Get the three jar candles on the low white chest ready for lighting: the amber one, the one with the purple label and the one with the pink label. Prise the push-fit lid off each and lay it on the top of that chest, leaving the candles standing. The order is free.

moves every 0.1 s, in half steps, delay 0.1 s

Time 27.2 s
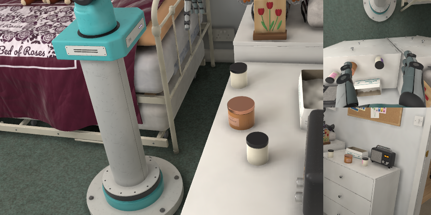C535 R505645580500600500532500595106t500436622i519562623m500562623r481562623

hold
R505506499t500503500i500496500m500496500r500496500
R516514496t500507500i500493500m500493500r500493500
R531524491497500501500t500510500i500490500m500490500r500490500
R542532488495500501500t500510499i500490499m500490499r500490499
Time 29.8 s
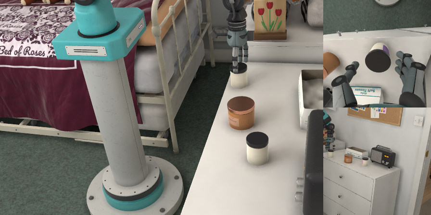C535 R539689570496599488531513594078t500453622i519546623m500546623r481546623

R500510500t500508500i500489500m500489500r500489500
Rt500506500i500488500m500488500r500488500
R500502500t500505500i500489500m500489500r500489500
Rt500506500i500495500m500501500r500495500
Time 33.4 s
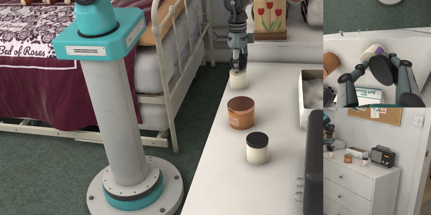C535 R539690570494598483531518593030t500474621i519516623m500519623r481516623

R500480500507500497500t500502500i500507500m500504500r500507500
R500480500507500497500t500500501i500510500m500507500r500510500
R500484500m500507500
R498492499503500499500
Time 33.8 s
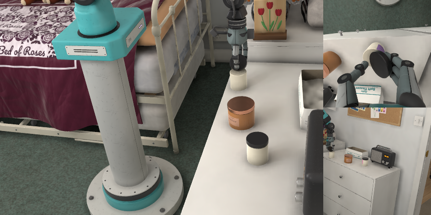C535 R539686570496599488531513594035t500473622i519523623m500523623r481523623

R500498500
hold
R500500500
Rt500502500i500499500m500498500r500498500
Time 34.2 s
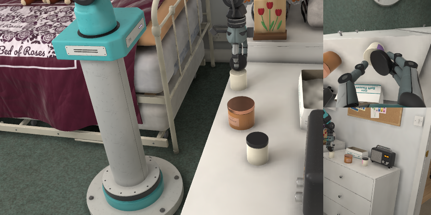C535 R539685570496599488531512594038t500473622i519526623m500526623r481526623

R499500497t500506500i500495500m500495500r500495500
R499500497m500495500r500495500
R498500496t500506500i500495500m500495500r500495500
R498500496t500506500i500495500m500495500r500495500
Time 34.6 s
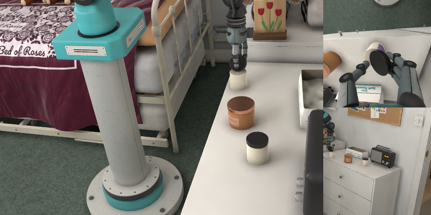C535 R539685570496599488531512594031t500477622i519523623m500523623r481523623

R499500495t500506500i500495500m500495500r500495500
Rt500506500i500495500m500495500r500495500
Rt500506500i500495500m500495500r500494500
Rt500506500i500495500m500494500r500494500
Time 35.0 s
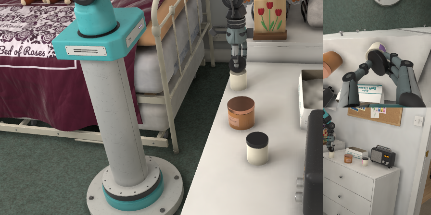C535 R538685569496599488531512594020t500483622i519517623m500517623r481517623

Rt500501500i500495500m500494500r500494500
Rt500503498i500499499m500499499r500498499
Rt500508497i500498499m500498499r500497499
Rt500513495i500497499m500497498r500496498
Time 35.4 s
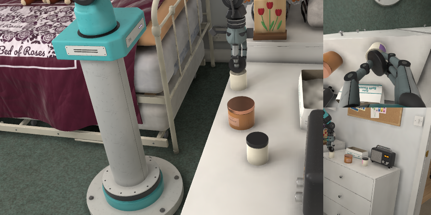C535 R538685569496599488531512594015t500484623i519514623m500513624r481513624

R500500500t500513495i500495499m500495498r500495498
R501492498i500494498m500494498r500494498
R504484493
R510478480m500494498
